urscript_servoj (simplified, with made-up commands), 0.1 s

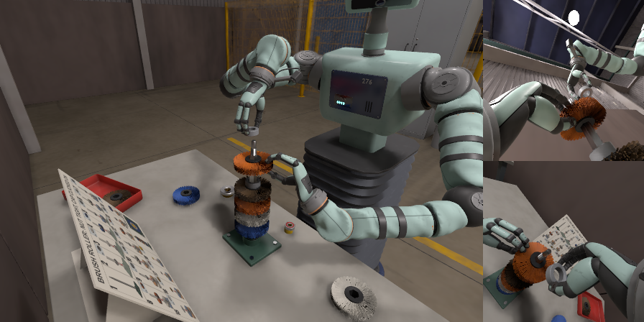R joints 79 37 -42 110 96 -128 108, 510 -46 350, 1 1 -100, 99 16 2, 32, tips 12 16 104, 20 61 105, 5 61 105. L joints 41 38 -46 85 6 58 20, 520 41 279, 36 -93 0, 0 0 -100, 17, tips 13 -23 104, 20 -53 105, 5 -54 105. Torso joints 235. Base. Camera 922 432 585, -55 -69 -46, -78 62 0
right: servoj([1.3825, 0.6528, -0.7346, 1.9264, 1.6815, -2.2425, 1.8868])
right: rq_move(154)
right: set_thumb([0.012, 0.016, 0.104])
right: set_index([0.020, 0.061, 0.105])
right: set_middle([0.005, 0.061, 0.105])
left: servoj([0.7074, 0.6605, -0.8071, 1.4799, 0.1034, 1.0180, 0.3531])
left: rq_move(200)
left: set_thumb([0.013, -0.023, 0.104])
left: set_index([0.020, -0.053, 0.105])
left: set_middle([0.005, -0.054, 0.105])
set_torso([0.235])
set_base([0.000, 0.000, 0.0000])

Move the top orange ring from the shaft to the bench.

right: servoj([1.1889, 0.7509, -0.7024, 2.1149, 1.5787, -2.1663, 1.8190])
right: rq_move(200)
right: set_thumb([0.015, 0.041, 0.097])
right: set_index([0.019, 0.048, 0.102])
right: set_middle([0.004, 0.048, 0.101])
left: servoj([0.7067, 0.6610, -0.8062, 1.4794, 0.1032, 1.0203, 0.3524])
left: rq_move(247)
left: set_thumb([0.014, -0.046, 0.096])
left: set_index([0.018, -0.041, 0.101])
left: set_middle([0.005, -0.043, 0.100])
set_base([0.000, 0.000, 0.0003])
